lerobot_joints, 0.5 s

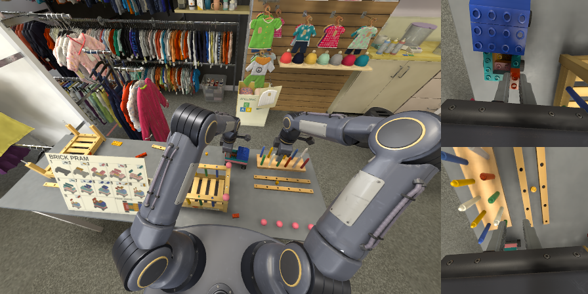R joints 7 36 10 93 -31 57 -63, 502 -230 164, 0 0 -100, -99 12 0, 28. L joints -34 63 -23 74 2 52 103, 544 14 94, 0 1 -100, -99 12 0, 15. Torso joints 541. Base. Camera 49 6 769, 62 6 -78, 10 -100 0
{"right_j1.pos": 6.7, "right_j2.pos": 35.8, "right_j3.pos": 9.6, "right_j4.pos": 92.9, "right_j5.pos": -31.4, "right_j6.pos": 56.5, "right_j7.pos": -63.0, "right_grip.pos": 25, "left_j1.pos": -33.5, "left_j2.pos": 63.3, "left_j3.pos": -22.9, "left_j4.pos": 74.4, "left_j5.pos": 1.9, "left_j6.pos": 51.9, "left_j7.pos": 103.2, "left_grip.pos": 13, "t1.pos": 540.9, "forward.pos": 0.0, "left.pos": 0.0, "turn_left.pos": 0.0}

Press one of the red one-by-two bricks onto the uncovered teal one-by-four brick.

{"right_j1.pos": 6.7, "right_j2.pos": 35.9, "right_j3.pos": 9.6, "right_j4.pos": 92.8, "right_j5.pos": -31.4, "right_j6.pos": 56.6, "right_j7.pos": -63.0, "right_grip.pos": 25, "left_j1.pos": -33.2, "left_j2.pos": 64.0, "left_j3.pos": -22.8, "left_j4.pos": 74.2, "left_j5.pos": 2.1, "left_j6.pos": 51.7, "left_j7.pos": 103.1, "left_grip.pos": 6, "t1.pos": 540.7, "forward.pos": 0.1, "left.pos": -0.2, "turn_left.pos": 0.0}
